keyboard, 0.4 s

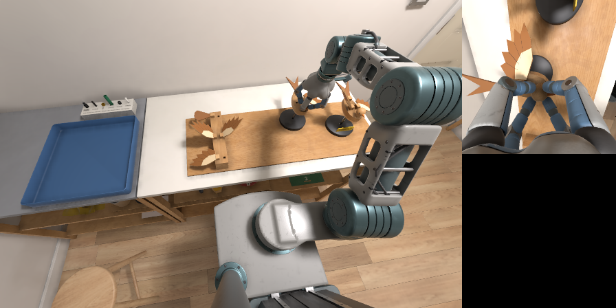R 318 563 556, 0 98 18, -60 14 -79, 26, tips 0 -21 156, 23 0 157, 0 23 157, -22 0 157. Base. Head -8 61. Camera 736, 0 88 48, 100 0 0

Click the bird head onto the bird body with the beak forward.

> z10 thumb 0 -11 2 index 19 -1 6 middle -1 17 5 ring -17 -1 5
